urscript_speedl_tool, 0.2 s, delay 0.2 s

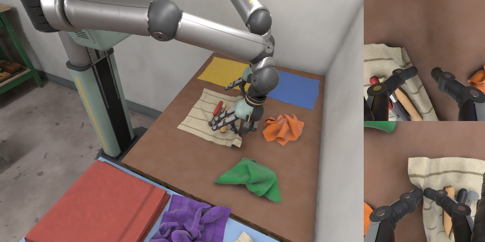R 197 578 536, -15 99 6, -95 -16 27, 0, tips 0 -11 145, 23 87 141, 0 6 147, -23 87 141. L 277 569 720, 1 100 0, 75 -1 -67, 19, tips 0 19 145, 23 -102 129, 0 -17 146, -23 -103 129. Base. Camera 1429, -1 70 71, 100 2 0

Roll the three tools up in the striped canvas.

speedl(in_tool([0.000, 0.000, 0.000, 0.00, 0.00, 0.00]), a=5) # right
rq_move(254) # right
set_thumb([0.000, 0.000, 0.000]) # right
set_index([0.000, 0.000, 0.000]) # right
set_middle([0.000, 0.000, 0.000]) # right
set_ring([0.000, 0.000, 0.000]) # right
speedl(in_tool([-0.005, 0.002, 0.053, 0.00, 0.00, 0.00]), a=5) # left
rq_move(217) # left
set_thumb([0.000, 0.000, 0.000]) # left
set_index([0.000, 0.000, 0.000]) # left
set_middle([0.000, 0.000, 0.000]) # left
set_ring([0.000, 0.000, 0.000]) # left
set_base([0.000, 0.000, 0.00])
